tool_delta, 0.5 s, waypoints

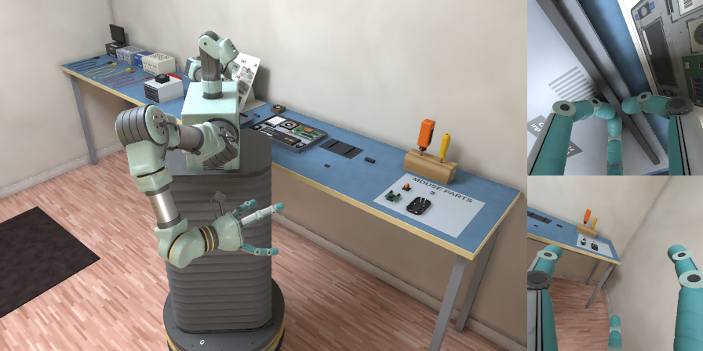R 4 688 873, 86 8 50, 50 4 -87, 142, tips 0 -82 147, 71 41 147, -71 41 147. L -197 949 2149, 0 100 0, 67 0 74, 9, tips 0 18 132, 5 -6 132, -10 -6 130. Base. Camera 1788, 0 53 85, 100 1 0

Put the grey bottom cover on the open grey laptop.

R500500501500500500500 L498502483500499500513t500473478i472519462m528516467 B500500500
